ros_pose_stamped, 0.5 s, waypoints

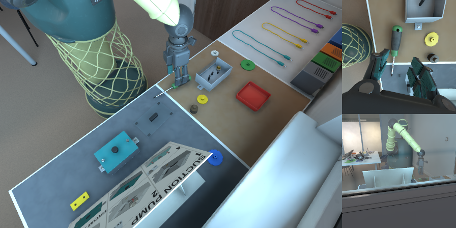R 701 -71 103, 0 0 -100, 88 -47 1, 58. Camera 960 -454 645, -28 37 -89, 80 60 -1
pose: {position: {x: 0.7014, y: -0.0706, z: 0.1033}, orientation: {x: 0.858, y: 0.513, z: 0.001, w: 0.002}}
gripper: {position: 0.0578}

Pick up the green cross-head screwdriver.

pose: {position: {x: 0.7015, y: -0.0246, z: 0.0755}, orientation: {x: 0.817, y: 0.576, z: 0.004, w: -0.001}}
